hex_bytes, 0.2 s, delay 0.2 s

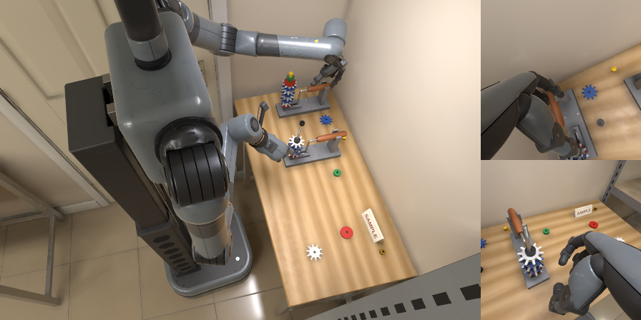R 112 961 587, 10 88 47, 80 21 -56, 17, tips 17 23 108, 26 69 109, 6 44 75, -13 40 67. L 292 916 840, -42 90 -14, -79 -43 -43, 55, tips 17 2 124, 28 -95 126, 6 -44 75, -13 -40 66. Base. Camera 1129, -1 87 49, 100 2 0

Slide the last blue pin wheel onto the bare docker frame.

800800800800800800D328008008008008008008008008008008008008BC70B9BB7F17CB85D6CC800800800800800800800800800800800800800800800
